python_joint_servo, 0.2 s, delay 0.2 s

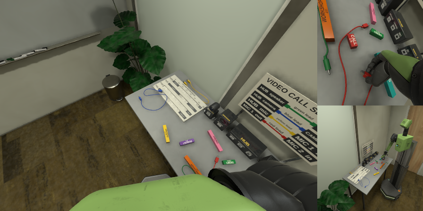R joints -59 38 92 -23 58, 13 -410 12, -34 5 -94, 84 -43 -33, 12, tips 14 33 124, 23 60 125, 6 59 124, -10 40 65. Torso joints 932. Base. Head -9 57. Camera 119 -10 845, 53 -8 -84, -15 -99 0
arm.servo_j([-1.036, 0.657, 1.604, -0.398, 1.018])
arm.gripper.move(0.012)
arm.move_thumb(0.014, 0.033, 0.124)
arm.move_index(0.023, 0.060, 0.125)
arm.move_middle(0.006, 0.059, 0.124)
arm.move_ring(-0.010, 0.040, 0.065)
torso.move(0.932)
base.move(0.000, 0.000, 0.000)
head.move(-0.150, 1.000)

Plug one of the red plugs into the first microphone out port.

arm.servo_j([-1.034, 0.655, 1.600, -0.395, 1.016])
arm.gripper.move(0.000)
arm.move_thumb(0.016, 0.039, 0.122)
arm.move_index(0.023, 0.057, 0.125)
arm.move_middle(0.006, 0.056, 0.124)
arm.move_ring(-0.010, 0.040, 0.061)
head.move(-0.148, 1.000)
